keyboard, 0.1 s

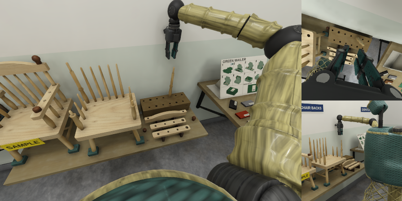R 131 295 754, 0 100 0, 97 0 24, 27. Base. Head -24 43. Camera 779, 0 68 73, 100 0 0

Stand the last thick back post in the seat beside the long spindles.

> d12 f17 w5
